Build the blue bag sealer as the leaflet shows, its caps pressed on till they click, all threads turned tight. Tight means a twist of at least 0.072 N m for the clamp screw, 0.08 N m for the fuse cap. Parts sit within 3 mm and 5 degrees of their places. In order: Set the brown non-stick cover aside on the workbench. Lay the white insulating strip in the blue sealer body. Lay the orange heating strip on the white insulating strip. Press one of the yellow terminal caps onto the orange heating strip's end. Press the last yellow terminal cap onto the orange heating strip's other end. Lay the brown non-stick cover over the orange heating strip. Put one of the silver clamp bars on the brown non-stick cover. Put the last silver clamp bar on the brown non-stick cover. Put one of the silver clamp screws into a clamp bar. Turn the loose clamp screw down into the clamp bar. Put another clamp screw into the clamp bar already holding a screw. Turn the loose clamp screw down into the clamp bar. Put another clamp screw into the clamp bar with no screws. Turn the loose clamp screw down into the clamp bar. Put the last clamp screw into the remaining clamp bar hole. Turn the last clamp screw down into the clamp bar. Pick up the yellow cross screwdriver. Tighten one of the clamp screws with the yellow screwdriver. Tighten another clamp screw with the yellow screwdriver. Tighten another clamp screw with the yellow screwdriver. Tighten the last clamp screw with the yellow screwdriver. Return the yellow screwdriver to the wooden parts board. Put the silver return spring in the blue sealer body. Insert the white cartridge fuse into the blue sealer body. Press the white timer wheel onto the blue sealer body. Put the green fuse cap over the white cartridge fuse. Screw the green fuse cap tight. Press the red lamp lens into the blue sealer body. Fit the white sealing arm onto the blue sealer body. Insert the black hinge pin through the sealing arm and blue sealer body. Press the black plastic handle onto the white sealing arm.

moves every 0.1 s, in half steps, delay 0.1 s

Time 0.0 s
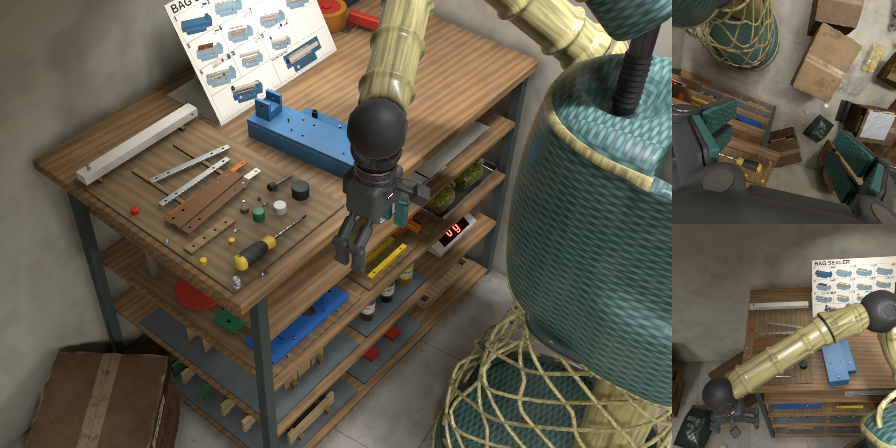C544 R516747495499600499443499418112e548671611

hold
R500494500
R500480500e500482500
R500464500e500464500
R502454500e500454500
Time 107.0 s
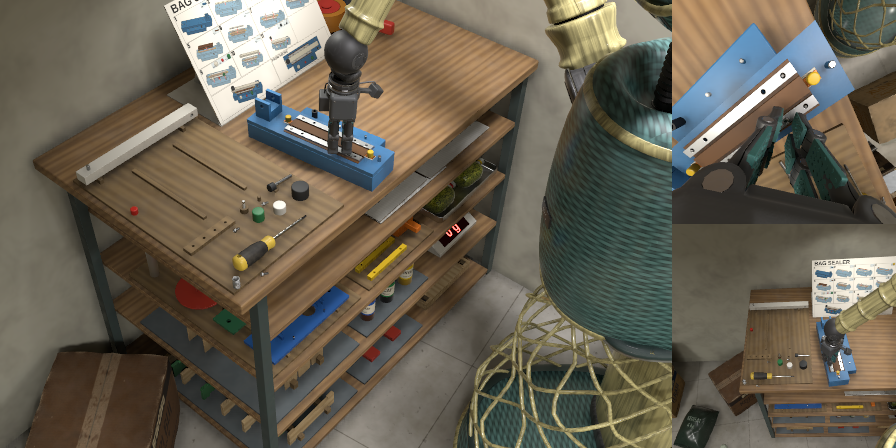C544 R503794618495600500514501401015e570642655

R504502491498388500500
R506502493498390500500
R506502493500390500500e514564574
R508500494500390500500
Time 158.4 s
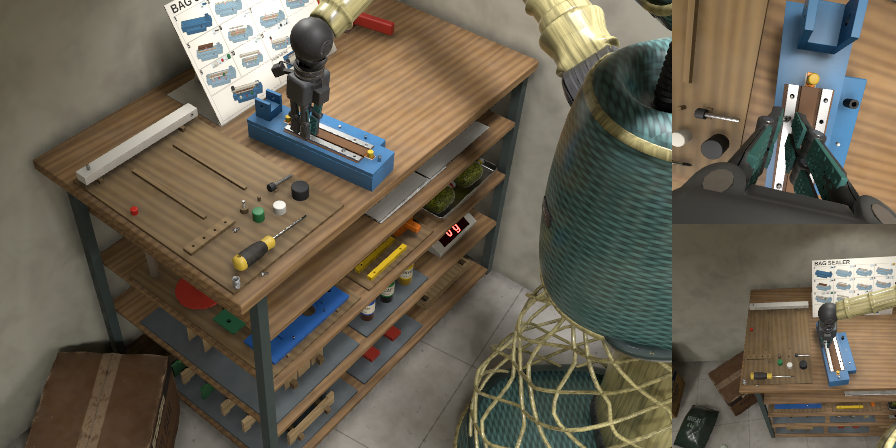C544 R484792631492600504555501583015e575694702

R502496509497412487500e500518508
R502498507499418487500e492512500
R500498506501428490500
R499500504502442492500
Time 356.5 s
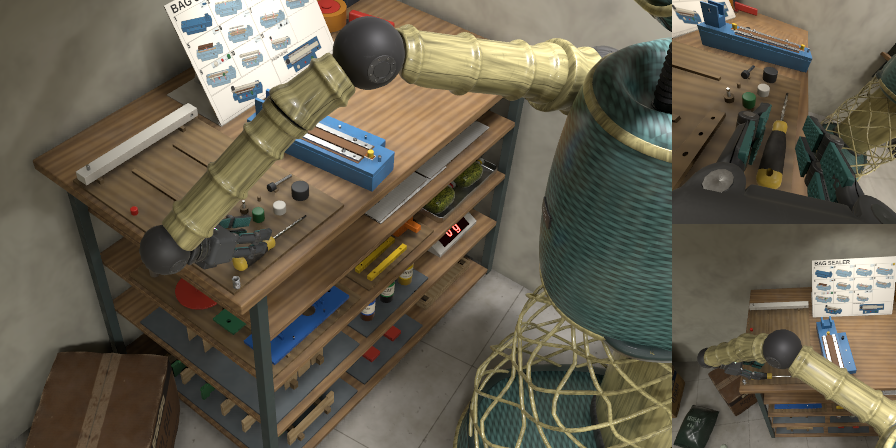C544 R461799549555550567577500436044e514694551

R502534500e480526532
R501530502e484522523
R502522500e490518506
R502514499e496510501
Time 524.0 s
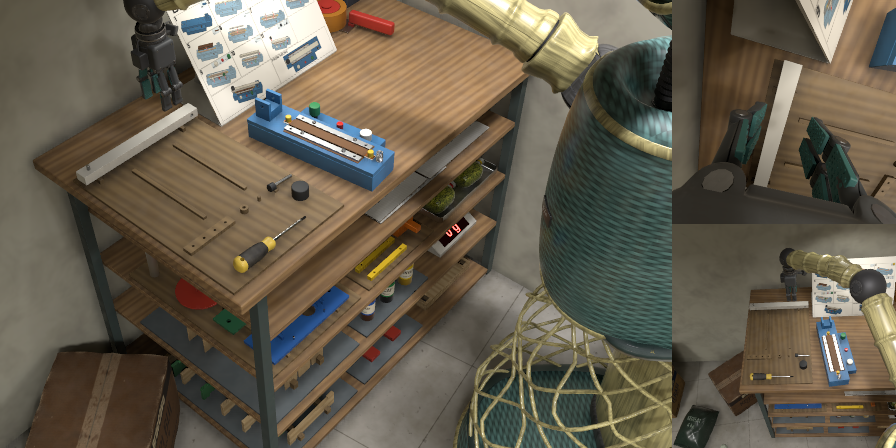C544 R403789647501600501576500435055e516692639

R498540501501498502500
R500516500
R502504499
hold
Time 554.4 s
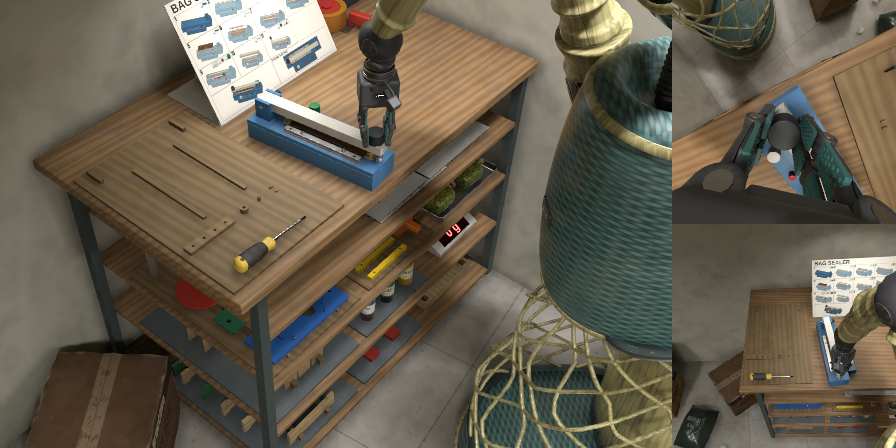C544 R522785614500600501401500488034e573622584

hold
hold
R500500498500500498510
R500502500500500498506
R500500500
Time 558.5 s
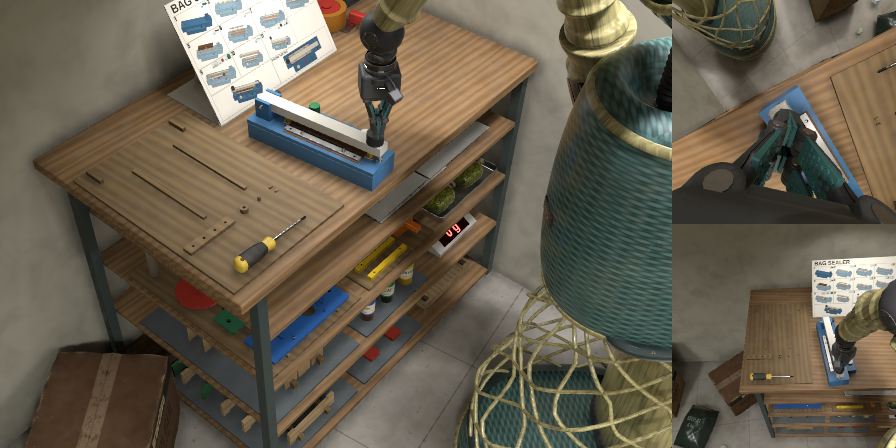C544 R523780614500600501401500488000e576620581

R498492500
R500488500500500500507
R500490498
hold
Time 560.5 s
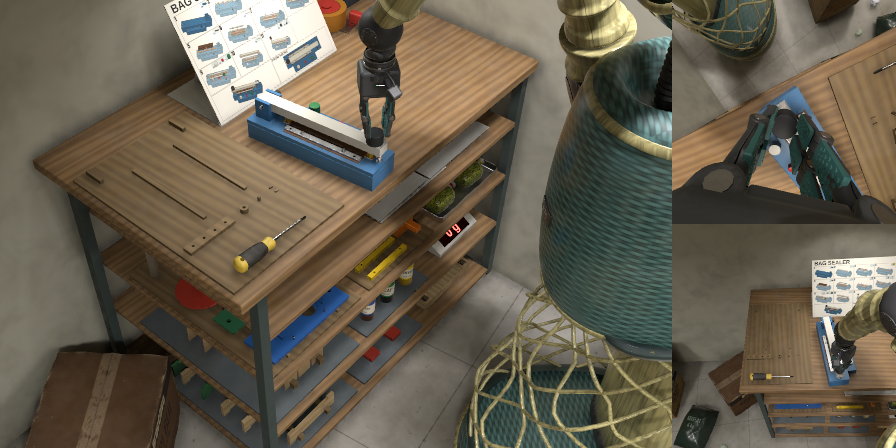C544 R522779613501600501401501488028e578619580

hold
R500500500500500502524
hold
hold
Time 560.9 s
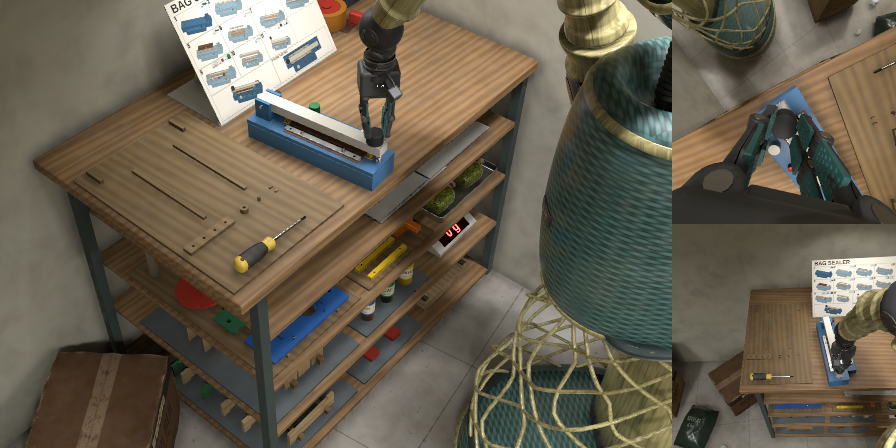C544 R522779613500600501401500488044e579619581

hold
hold
hold
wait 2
R500506498500500498494
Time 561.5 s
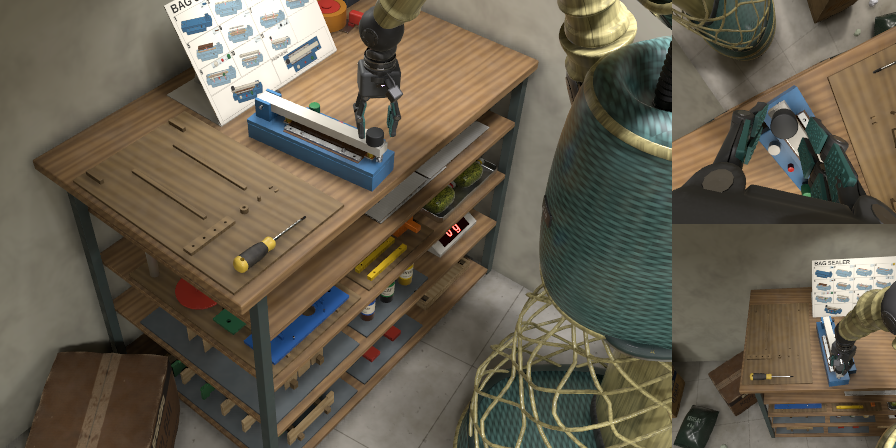C544 R522779613500600501401500488052e579619581

R500510500
R500518500
R500524502
R500522502
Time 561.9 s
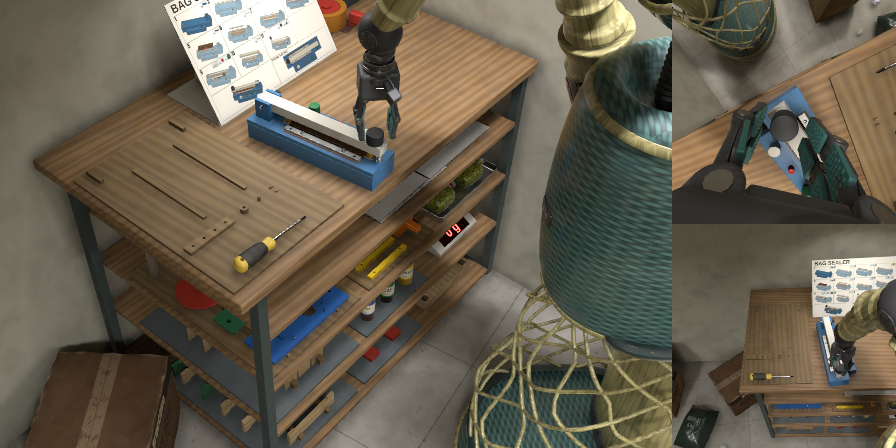C544 R522781613501600501401501488052e576620581

R498514500
hold
hold
R500500500500498500482
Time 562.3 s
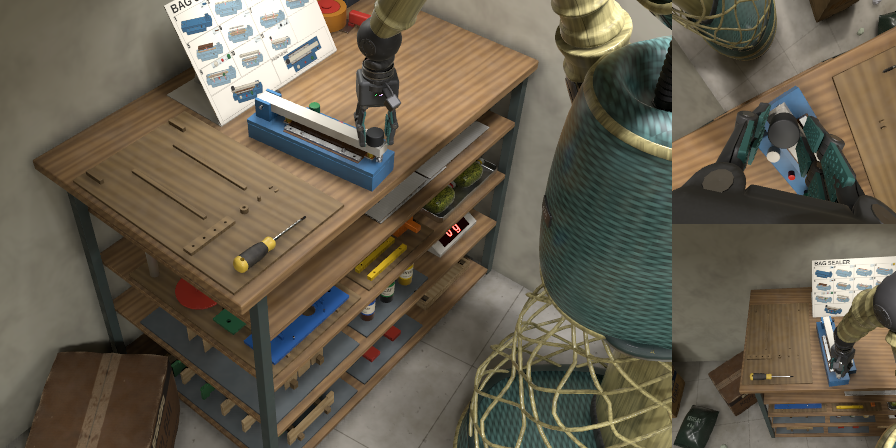C544 R522784613501600501401501488046e573622583

hold
R500500500500500500500
hold
hold
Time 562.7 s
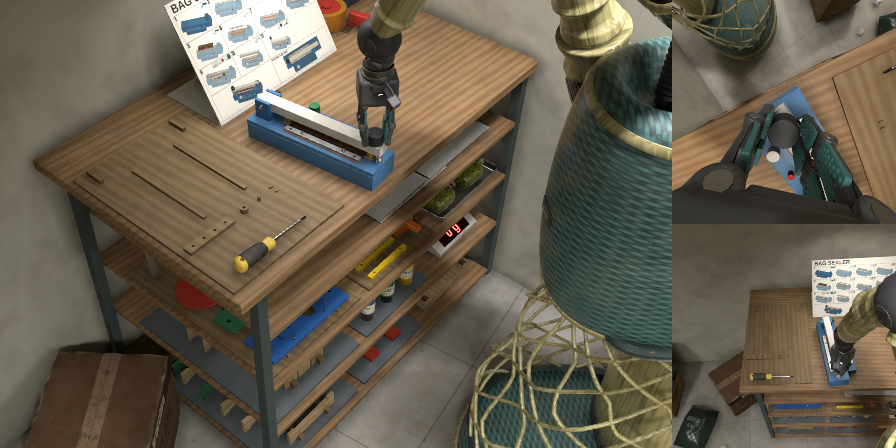C544 R522784613501600501401501487035e573622583

R500500500500500500490
hold
hold
R500494500
R500490500
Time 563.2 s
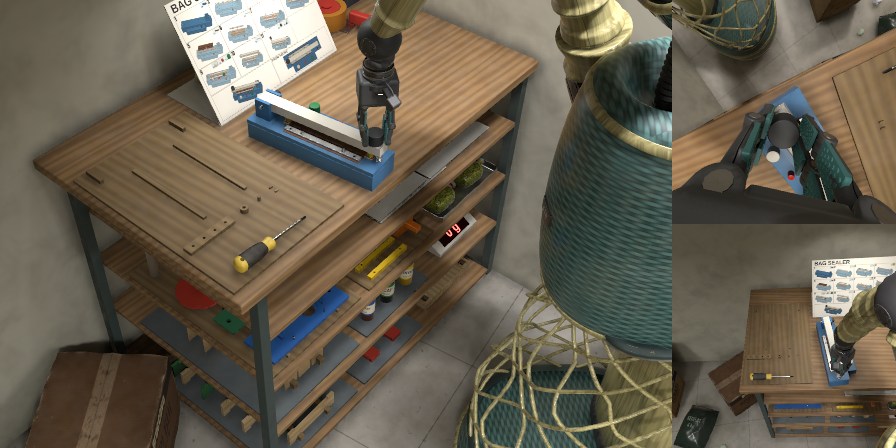C544 R522784613501600501401501487034e573621583

R500490500
hold
hold
hold
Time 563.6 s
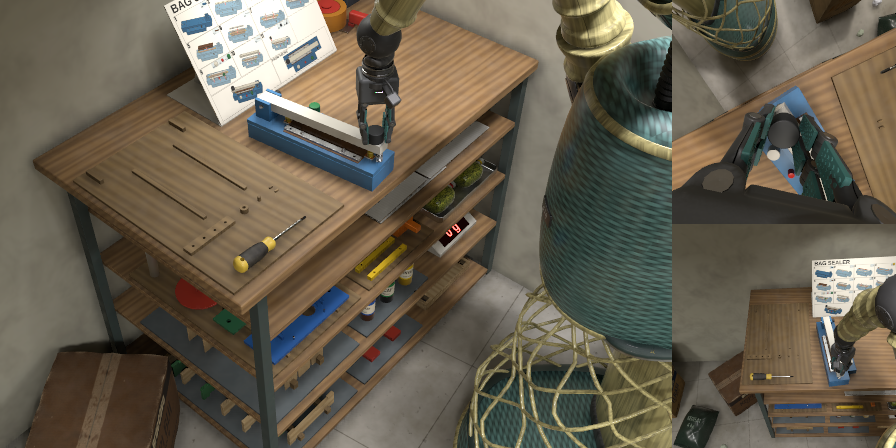C544 R522783614501600500401501487034e574621583

R500502498
R500506498
R502506499
R502506499
hold
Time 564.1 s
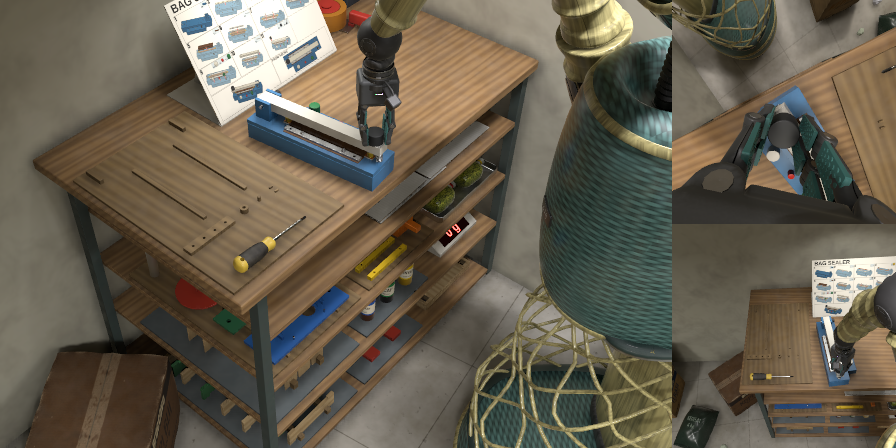C544 R522784613501600501401501487034e573621583

hold
hold
R500502500500500500517
hold
hold
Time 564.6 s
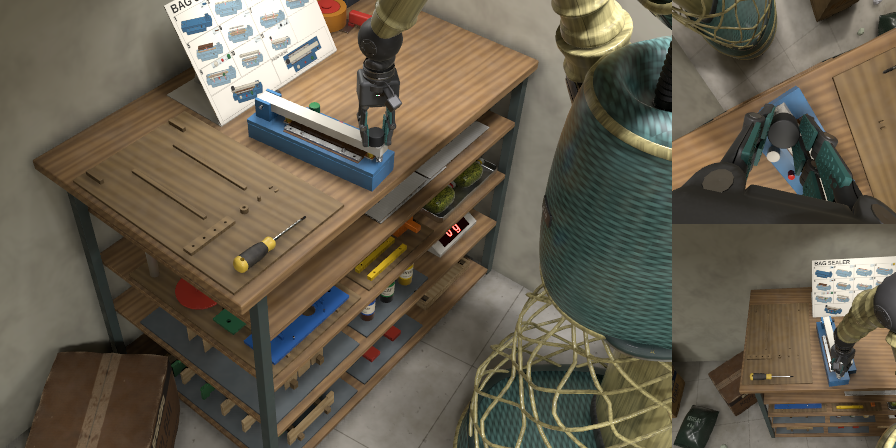C544 R522784613500600501401501487038e573622583

hold
hold
hold
R500486500
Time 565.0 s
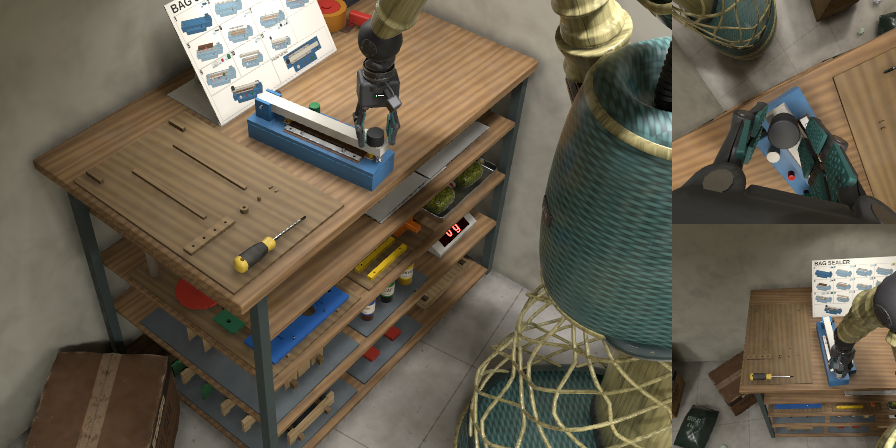C544 R522785613501600501401501487052e573622583

R500468500500500500518
R500440498
R500416498
R500410498
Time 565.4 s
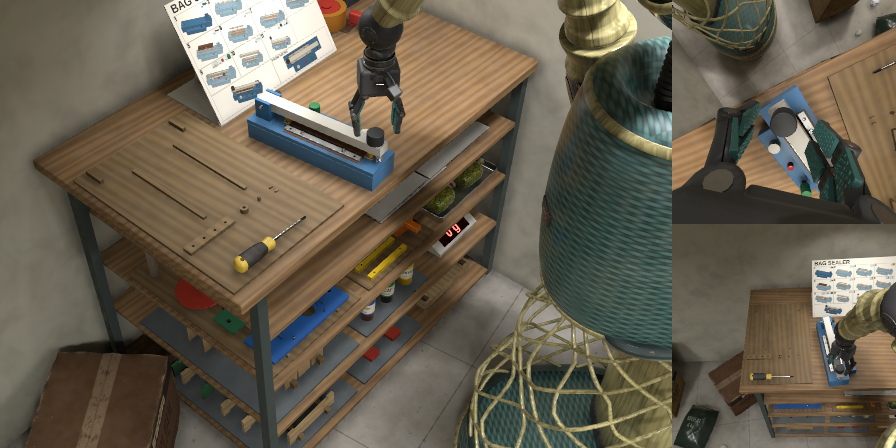C544 R522773613500600501401501487070e584618577

R500420498
R498454500
R498484501
R498500501
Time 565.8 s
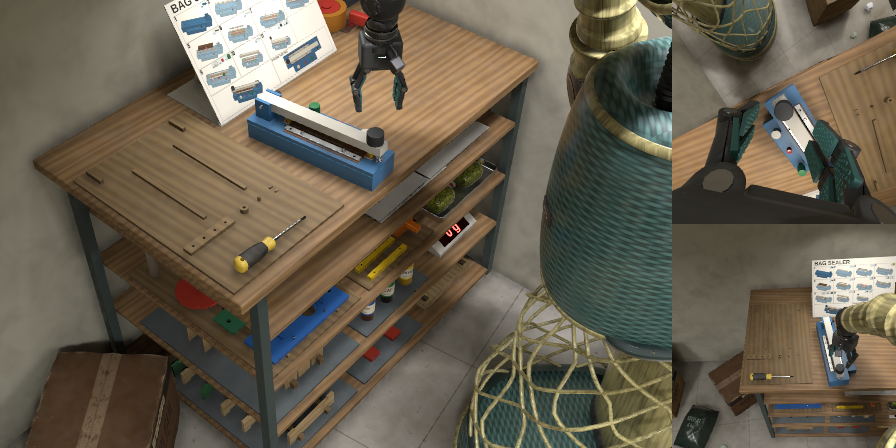C544 R522762613500600501401501487070e593615572

R500502500
hold
hold
hold
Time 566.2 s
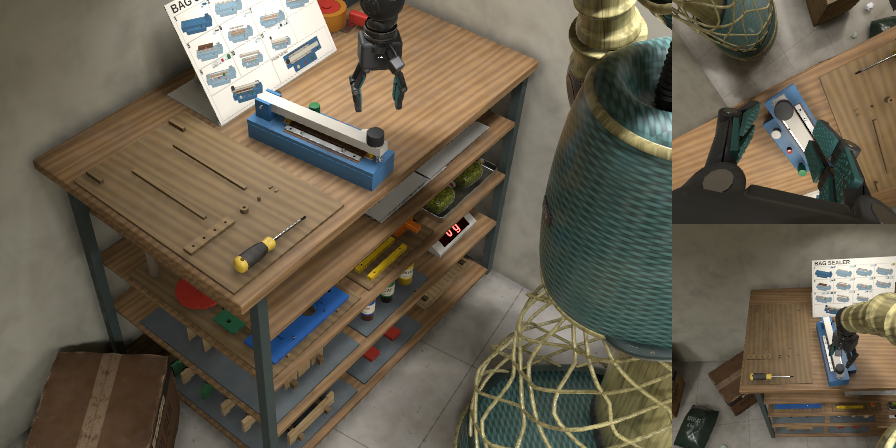C544 R522762613501600501401501487070e593615572

hold
hold
hold
hold
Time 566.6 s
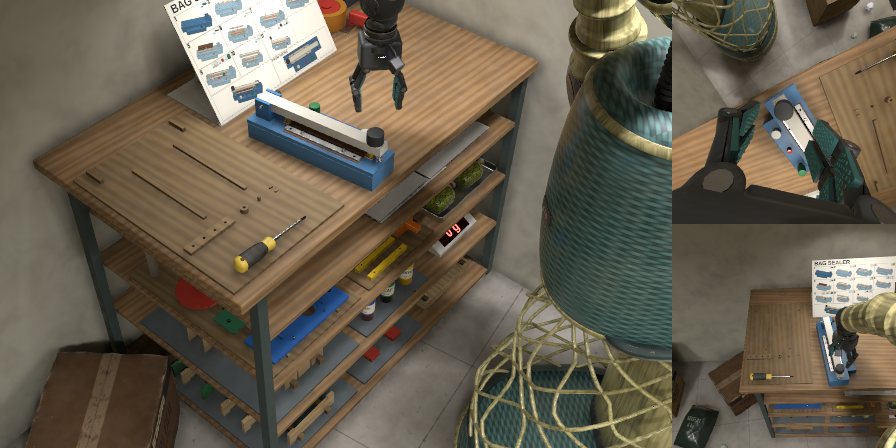C544 R522762613501600501401501487070e593615572

hold
hold
hold
hold
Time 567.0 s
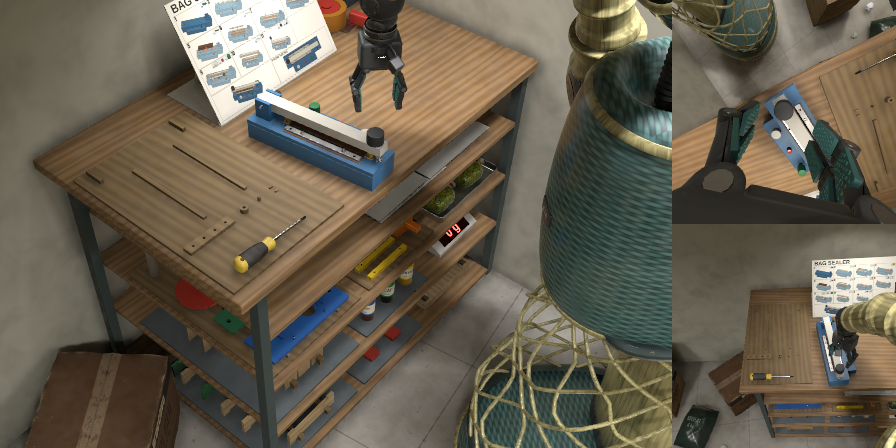C544 R522762613501600501401501487070e593615572

done
